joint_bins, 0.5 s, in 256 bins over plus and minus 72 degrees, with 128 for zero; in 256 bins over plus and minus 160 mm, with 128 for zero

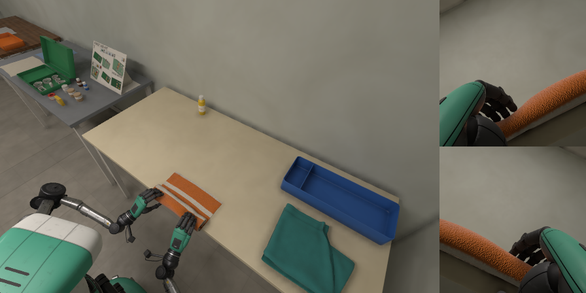R joints 61 57 -80 130 -64 -64 113, 554 -79 811, 89 28 -35, 36 0 93, 48, tips 15 17 125, 21 80 125, 4 80 125, -12 78 122, -27 80 109. L joints 78 60 -98 131 -61 -71 118, 552 97 810, 90 -26 -36, -37 1 -93, 50, tips 15 -14 125, 21 -81 126, 4 -78 126, -13 -78 122, -27 -79 109. Torso joints 89. Base. Camera 304 -437 1761, 55 39 -74, 59 -80 1

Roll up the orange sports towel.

128 128 129 128 127 128 128 88 128 133 128 128 122 128 128 122 128 128 121 128 128 121 128 128 128 129 128 127 128 128 88 128 121 127 128 136 127 128 134 127 128 134 128 128 134 128 128 128 128 128
